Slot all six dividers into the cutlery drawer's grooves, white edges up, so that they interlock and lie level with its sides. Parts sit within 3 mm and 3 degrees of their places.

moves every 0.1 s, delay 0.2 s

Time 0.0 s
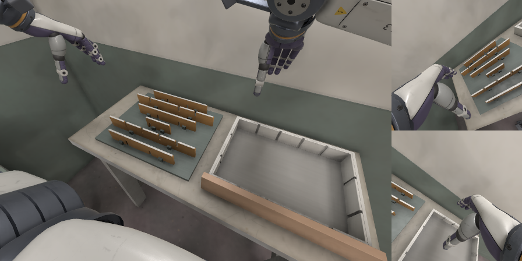C547 R540553345500600500544500590096t515488623i521606624m504606625r487607622l472604602e597519275 L421553358500600500456500410096t515512623i521394624m504394625r487393622l472396602e372561291 E526547

hold
R500497500 L500497500
R500490500e500491500 L500491500e500491500
R500481500e500482500 L500482500e500482500
R500475500e500475500 L500475500e500476500
R500474499e500475500 L500474499e500475501
R500476500e500476500 L500475500e500476500
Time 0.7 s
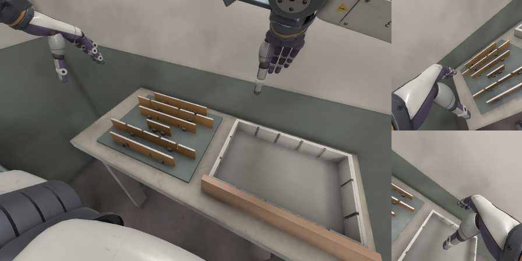C547 R540552345500600500544500590096t515488623i521606624m504606625r487607622l472604602e596520275 L421552358500600500456500410096t515512623i521394624m504394625r487393622l472396602e372562292 E526547

R500481500e501479500 L500481500e499478498
R500490501e501487500 L500490500
hold
hold
R500500500
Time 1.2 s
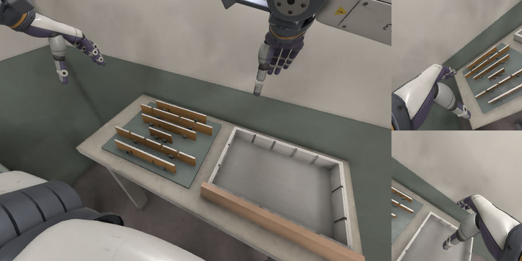C547 R540553345500600500544500590096t515488623i521606624m504606625r487607622l472604602e597519275 L421553358500600500456500410096t515512623i521394624m504394625r487393622l472396602e371561291 E526547

L500499501
hold
B500502501
B500512505
B500527511
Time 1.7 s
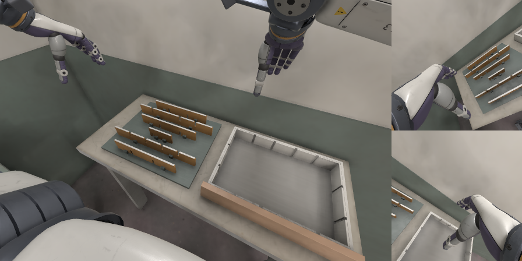C547 R540553345500600500544500590096t515488623i521606624m504606625r487607622l472604602e597519275 L421553358500600500456500410096t515512623i521394624m504394625r487393622l472396602e371561291 E526547

B501543517
B501553521
B502560523
B503558522
B504552521
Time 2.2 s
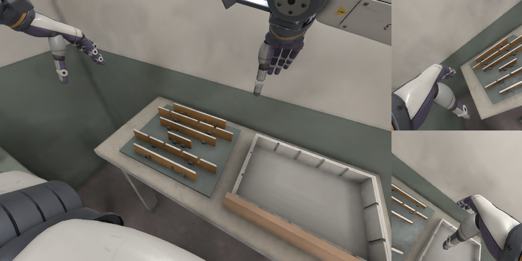C547 R540553345500600500544500590096t515488623i521606624m504606625r487607622l472604602e597519275 L421553358500600500456500410096t515512623i521394624m504394625r487393622l472396602e372561291 E526547

B503540517
B502525511
B501511504
hold
hold
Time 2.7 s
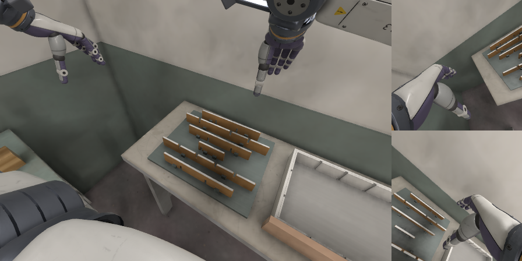C547 R540553345501600500544500590096t515488623i521606624m504606625r487607622l472604602e598519275 L421554358501600500456500410096t515512623i521394624m504394625r487393622l472396602e373561290 E526547

hold
hold
hold
hold
hold
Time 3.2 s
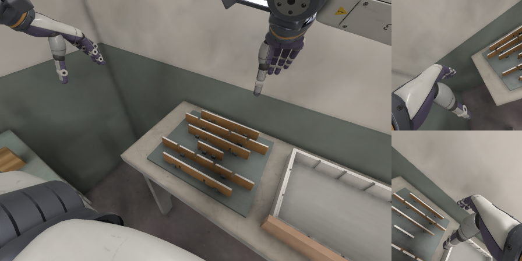C547 R540553345500600500544500590096t515488623i521606624m504606625r487607622l472604602e597519275 L421553358500600500456500410096t515512623i521394624m504394625r487393622l472396602e372561291 E526547

hold
E490501
E465503
E432505
E401507
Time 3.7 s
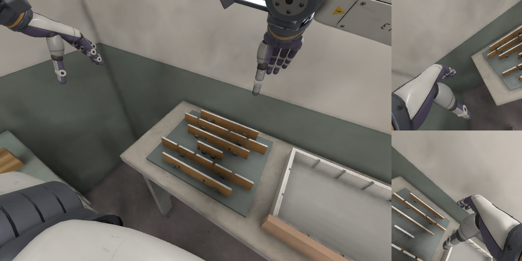C547 R536553346500600500540500591096t515488623i521606624m504606625r487607622l472604602e595519279 L416553355500600500460500409096t515512623i521394624m504394625r487393622l472396602e369561286 E524547

E385508
E388508
E412506
E446504
hold
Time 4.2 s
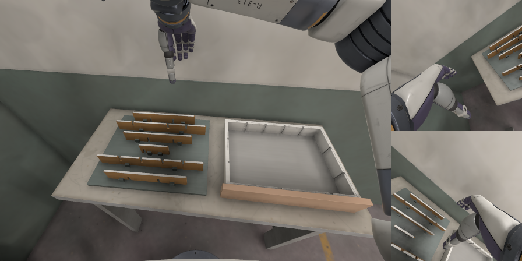C549 R469552349500600500486500599096t515488623i521606624m504606625r487607622l472604602e555519323 L363552293500600500514500401096t515512623i521394624m504394625r487393622l472396602e360560209 E492549

hold
hold
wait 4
R499502499499500501500
R497505497497501502500
R495510495495502504500e501500500
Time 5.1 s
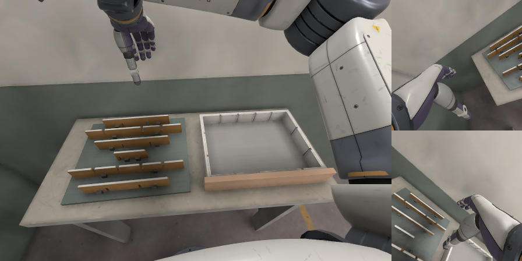C550 R462552347500600500480500598096t515488623i521606624m504606625r487607622l472604602e549519326 L359552285500600500520500402096t515512623i521394624m504394625r487393622l472396602e361560201 E489550

R492515493492503506500e501500500
R490519490489504508500e502503501
R487523486486506510500e502505502
R486526483483508512500e503507503
R484528479479510514500e504507503
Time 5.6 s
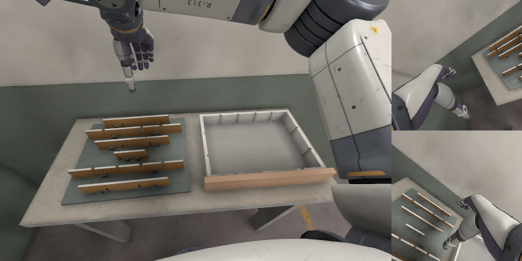C550 R458558343490599487484511598096t515488623i521606624m504606625r487607622l472604602e550520327 L359552285500600500520500402096t515512623i521394624m504394625r487393622l472396602e361560202 E489550

R482528476476513515500e504508503
R480527472472516516500e503508503
R478524470468520517500e503509503
R476518471465522517500e504509503
R474511472462525518500e503509503
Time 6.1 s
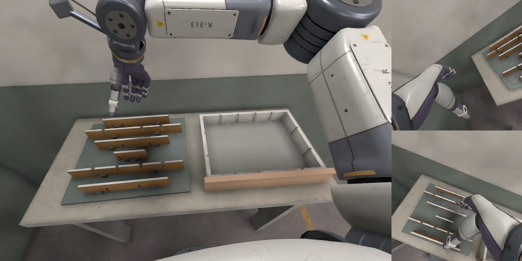C550 R446572328456576452500553585096t515488623i521606624m504606625r487607622l472604602e551524328 L359552285500600500520500402096t515512623i521394624m504394625r487393622l472396602e361560201 E489550

R471502474460527518500e502511504
R469494478457529518500e501512504
R467484484456530518500e500511503
R466475491454531518500e499512503
R467467497453530519500e497513503
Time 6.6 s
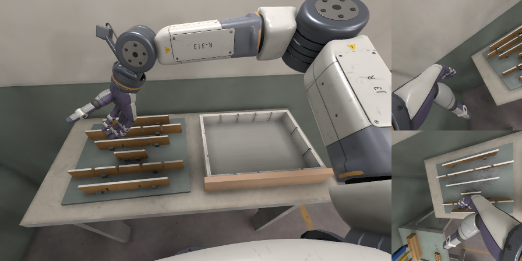C550 R432572316419525447506593535096t515488623i521606624m504606625r487607622l472604602e552529330 L359552285500600500520500402096t515512623i521394624m504394625r487393622l472396602e361560201 E489550

R469462505452530519500e496513503
R472461512449530519500e495513503
R477462519447529518500
R482467524445529517500
R486474527442528516500
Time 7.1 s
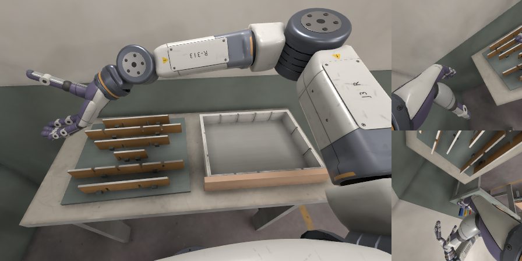C550 R416553320404471500473587458096t515488623i521606624m504606625r487607622l472604602e549535331 L359552285500600500520500402096t515512623i521394624m504394625r487393622l472396602e361560201 E489550

R490485527439527515500
R494497526437527514500e485510500
R497509523436526513500e483506499
R500518517436526512500e484506499
R503527511437526511500e484508499
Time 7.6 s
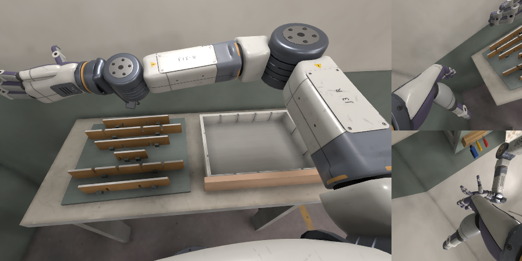C550 R411545336429490570429507429096t515488623i521606624m504606625r487607622l472604602e542539331 L359552285500600500520500402096t515512623i521394624m504394625r487393622l472396602e361560201 E489550

R506534503440527510500e483506498
R509538497443529509500e481505497
R512539491449529507500e482506497
R515540486454529506500e484505497
R518539483458530504500e483503496
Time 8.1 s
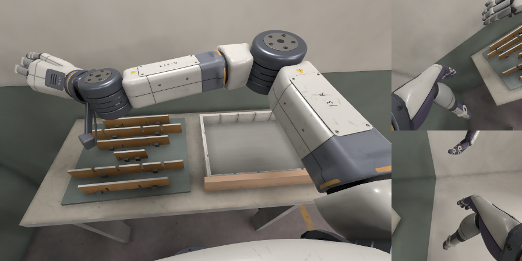C550 R415564339461561569415448498096t515488623i521606624m504606625r487607622l472604602e534542330 L359552285500600500520500402096t515512623i521394624m504394625r487393622l472396602e361560201 E489550

R520536480463530502500e484503496
R521531479468529500500e485503496
R522528478472527498500e486503496
R522524478477525497500e487503496
R521520479481523496500e488501496
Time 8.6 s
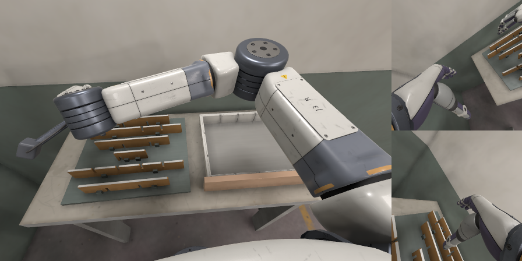C550 R426583328483594530435466569096t515488623i521606624m504606625r487607622l472604602e527545329 L359552285500600500520500402096t515512623i521394624m504394625r487393622l472396602e361560201 E489550

R520516480485521496500e491500497
R518512483489518496500e491502497
R516509486491515496500e494502498
R513507488493512496500e494502498
R510505491495509496500e495499498
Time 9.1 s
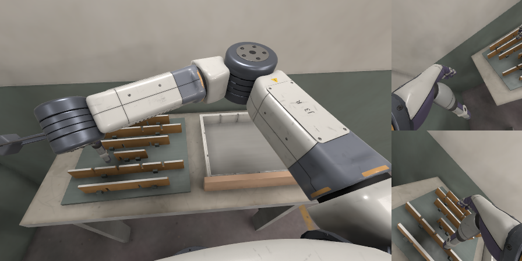C550 R436592318495600506465492593096t515488623i521606624m504606625r487607622l472604602e523546327 L359552285500600500520500402096t515512623i521394624m504394625r487393622l472396602e361560201 E489550

R507503494497506497500
R504501497
R501500499
hold
hold
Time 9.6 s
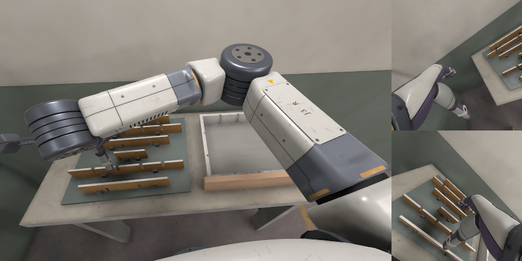C550 R441594314500600500476500597096t515488623i521606624m504606625r487607622l472604602e521545327 L359552285500600500520500402096t515512623i521394624m504394625r487393622l472396602e361560201 E489550

R500505500t500509501i500491501m500490500r500491500l500493504
R500511500t500512501i500488501m500488500r500488500l500491505
R500522500t500512501i500486501m500488500r500488500l500491504
R500529500t500512500i500489500m500488500r500488500l501490504
R500529500t500513500i500488500m500488500r500488500l501492503
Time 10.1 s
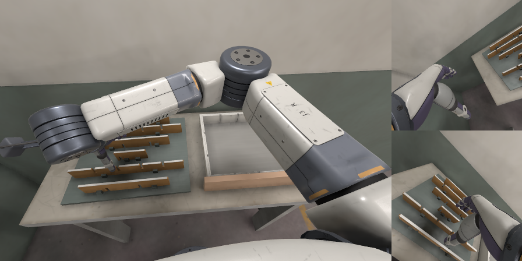C550 R441598314500600500476500597081t515499624i521594625m504595625r488596622l472596607e521548327 L359552285500600500520500402096t515512623i521394624m504394625r487393622l472396602e361560201 E489550

R500524500t500512500i500489500m500488500r500488500l500483502
R500516500t500512500i500489500m500488500r500488500l500487501
R500510500t500511500i500488500m500488500r500488500l500490499
Rt500510500i500493500m500489500r500489500l500493499
R500502500t500507500i500494500m500495500r500495500l500497500
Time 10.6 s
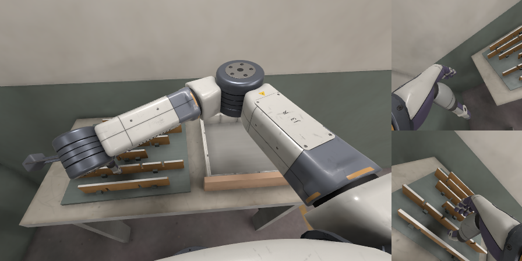C550 R441609314500600500476500597045t515516624i521576626m504577625r488577622l473577610e521554327 L359552285500600500520500402096t515512623i521394624m504394625r487393622l472396602e361560201 E489550

R500501500t500502500i500497500m500497500r500497500l500497500
R500501500t500499500
Rt500507499i500495499m500496499
Rt500501500i500499500m500499500
Rt500501500
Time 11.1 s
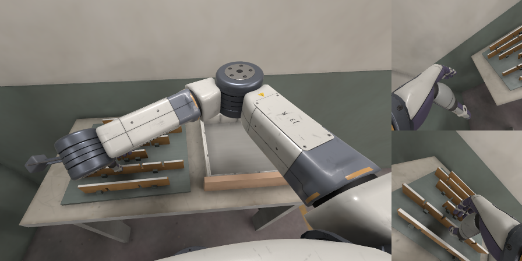C550 R441610314500600500476500597032t515522624i521569625m504570625r488571622l473573609e521554327 L359552285500600500520500402096t515512623i521394624m504394625r487393622l472396602e361560201 E489550

Ri500502500
hold
R500504500t500505500i500495500m500495500r500495500l500495500
R501510500i500496500e502514500
R501517500t500505500i500495500m500495500r500495500l500495500e503527499
R501522500t500504500i500495500m500495500r500495500l500495500e502532497
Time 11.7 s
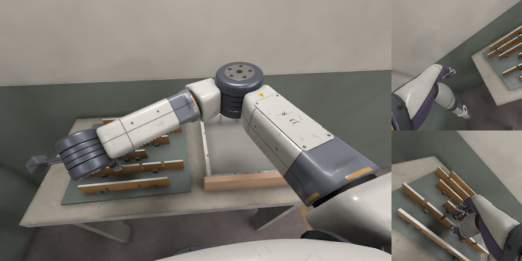C550 R441612314500600500476500597023t515528624i521566625m504565625r488567622l473569609e521556327 L359552285500600500520500402096t515512623i521394624m504394625r487393622l472396602e361560202 E489550

R500521500t500504500i500495500m500495500r500495500l500495500e503528497
R500517500t500504500i500495500m500495500r500495500l500495500
R500510500t500504500i500495500m500495500r500495500l500495500
Rt500504500i500495500m500495500r500495500l500495500
Rt500504500i500495500m500495500r500495500l500495500
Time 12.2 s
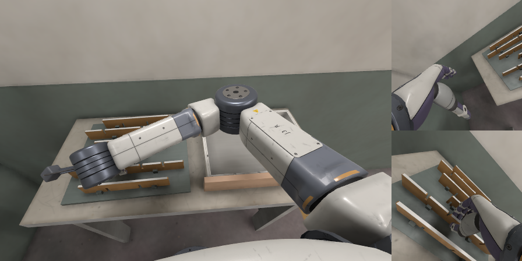C550 R441620314500600500476500597010t515533624i521559626m504558626r488559622l473561609e522568326 L359552285500600500520500402096t515512623i521394624m504394625r487393622l472396602e361560201 E489550

R500501500t500505500i500499500m500495500r500494500l500495500
Rt500505500m500495500r500494500l500495500
Rt500501499i500498499m500499499r500494500l500493500
Rt500504498i500494498m500499498l500495500
Rt500509497i500493498m500497498
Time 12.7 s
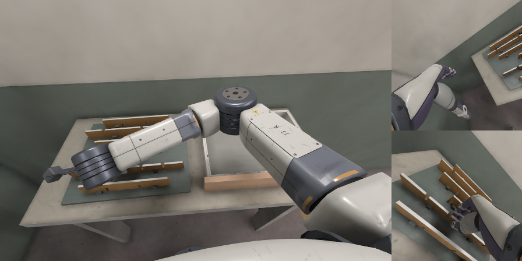C550 R441621314500600500476500597004t515537625i521557626m504554626r487552622l472554609e522568326 L359552285500600500520500402096t515512623i521394624m504394625r487393622l472396602e361560201 E489550

Rt501512496i499493498r500497499
hold
Rm500497499
R500498500r501497498
R500493500
R500485499
R500471499
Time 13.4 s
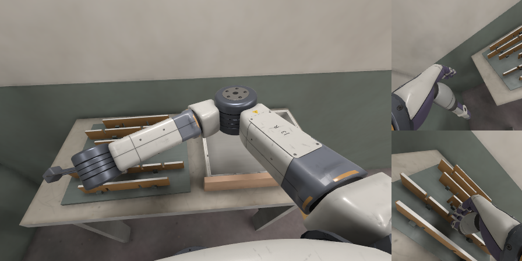C550 R441620314500600500475500597002t515538624i520555626m504553625r487550622l472551609e522568326 L359552285500600500520500402096t515512623i521394624m504394625r487393622l472396602e361560201 E489550

R503458501e501477504
R517454507i500493498r500499499e515460510
R535459513e534463514
R553474519e555477516
R564490522e567494513
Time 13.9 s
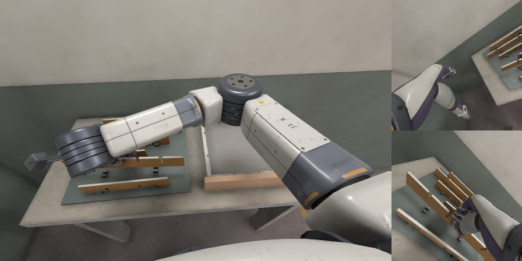C550 R445603316500600500476500597002t516538624i521556626m504553625r487550621l472551609e528554329 L359552285500600500520500402096t515512623i521394624m504394625r487393622l472396602e362559202 E489550

R568500524e574501508
R568500525t499510497i500492497e579498502
R569500524
R567500523
R567499524
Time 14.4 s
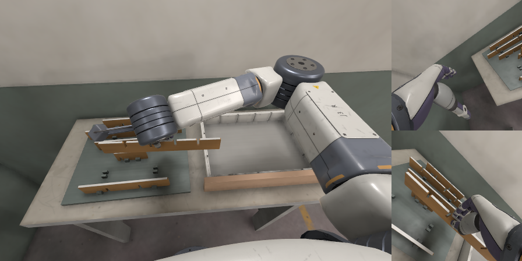C550 R477599327500600500475500597002t516538624i521555626m504553625r487550621l472551609e565553332 L359552285500600500520500402096t515512623i521394624m504394625r487393622l472396602e361560201 E489550

R567500524
R569500524
R568500523
R568500524r501500500
R568500524
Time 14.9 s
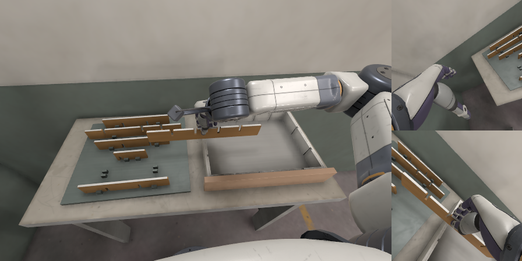C550 R511599339500600500475500597002t515537624i521555626m504553625r487550621l472551609e604554316 L359552285500600500520500402096t515512623i521394624m504394625r487393622l472396602e361560201 E489550

R566501523
R560502521e538495450
R548506517
R535510513
R519512507
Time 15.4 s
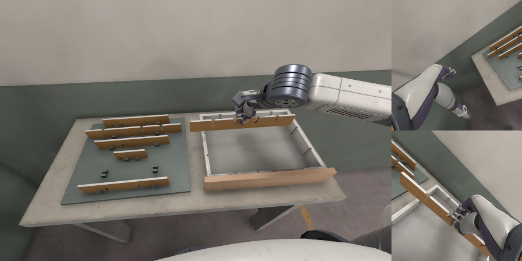C550 R543600350500600500475500597002t515537624i522555626m504553625r488551622l472551609e626553291 L359552285500600500520500402096t515512623i521394624m504394625r487393622l472396602e361560201 E489550

R508510503
R501506501
hold
R499501500500499500500
hold
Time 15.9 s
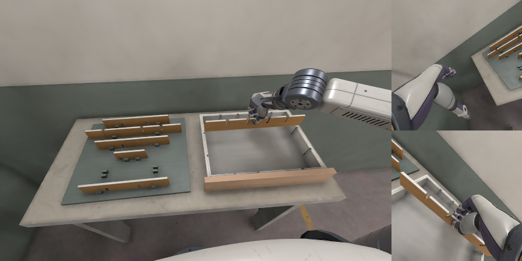C550 R550604353500600500476500597002t515537624i522555626m504553625r488551622l472551609e628554287 L359552285500600500520500402096t515512623i521394624m504394625r487393622l472396602e361560201 E489550

hold
hold
R500501500500501500500
R500503501501502499500
R500504502501502499500
R500505502502502499500
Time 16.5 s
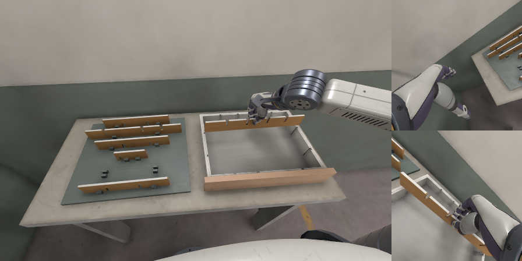C550 R550605353500600500475500597002t515537624i522555626m504553625r488551622l472551609e628554287 L359552285500600500520500402096t515512623i521394624m504394625r487393622l472396602e361560201 E489550

hold
R500502500501501499500
hold
hold
R500500501
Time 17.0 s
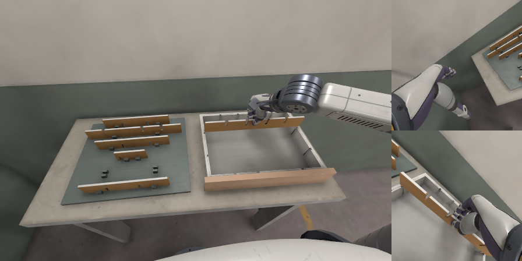C550 R550607354502600502478498598002t515537624i522555626m504553625r488551622l472551609e628555288 L359552285500600500520500402096t515512623i521394624m504394625r487393622l472396602e361560201 E489550

hold
hold
hold
R500501500
R500504500
R500506500
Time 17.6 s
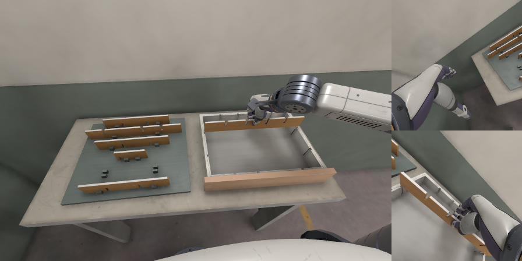C550 R550607354502600502478498598002t515537624i522555626m504553625r488551622l472551609e628555288 L359552285500600500520500402096t515512623i521394624m504394625r487393622l472396602e361560201 E489550

R500506500
R500506500t500511496m501497498r499500500
R500506500
R500506500
R500505500
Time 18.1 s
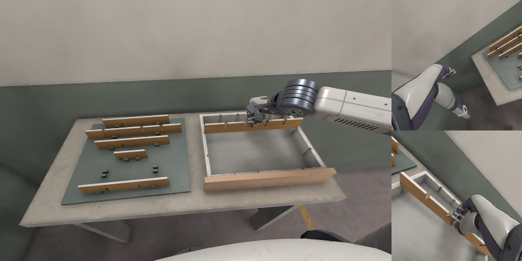C550 R550610354502600502478498598001t515538624i522555626m504553625r487552622l472551609e628556289 L359552285500600500520500402096t515512623i521394624m504394625r487393622l472396602e361560201 E489550

R500506500
R500506500
R500506500
R500506500
R500506500
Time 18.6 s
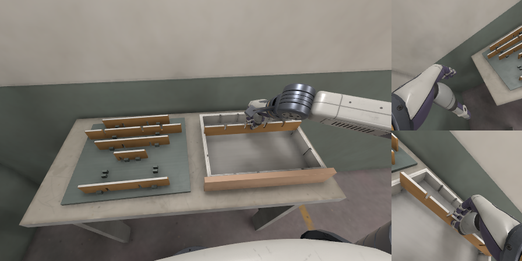C550 R550613354502600502478498598001t515538624i522555626m504553625r487552622l472551609e627556289 L359552285500600500520500402096t515512623i521394624m504394625r487393622l472396602e361560201 E489550

R500506500
R500506500
R500506500
R500506500
R500506500
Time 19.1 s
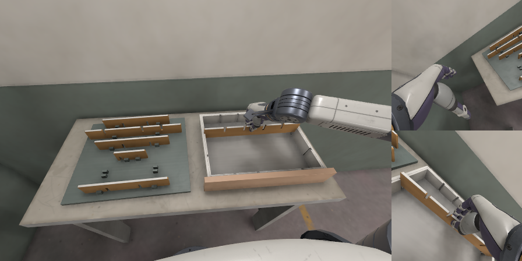C550 R550616354502600502478498598001t515538624i522555626m504553625r487552622l472551609e627557289 L359552285500600500520500402096t515512623i521394624m504394625r487393622l472396602e361560201 E489550

R500506500
R500505500
R500506500
R500506500
R500506500i499492497m500497499r501498499
